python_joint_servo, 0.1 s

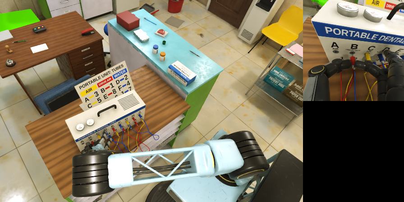R joints -57 79 -18 102 70 -39 87, 690 270 119, 77 -31 -56, -26 -95 16, 7, tips 0 -18 158, 30 95 176, 0 12 160, -30 107 171. Torso joints 901. Base. Camera 147 449 1303, 36 -47 -80, -70 -71 9
arm.servo_j([-0.997, 1.383, -0.320, 1.785, 1.214, -0.676, 1.521])
arm.gripper.move(0.007)
arm.move_thumb(0.000, -0.018, 0.158)
arm.move_index(0.030, 0.095, 0.176)
arm.move_middle(0.000, 0.012, 0.160)
arm.move_ring(-0.030, 0.107, 0.171)
torso.move(0.901)
base.move(0.000, 0.000, 0.000)

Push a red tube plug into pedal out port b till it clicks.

arm.servo_j([-0.995, 1.384, -0.322, 1.783, 1.200, -0.676, 1.525])
arm.gripper.move(0.000)
arm.move_thumb(0.000, -0.002, 0.148)
arm.move_index(0.030, 0.094, 0.176)
arm.move_middle(0.000, -0.012, 0.144)
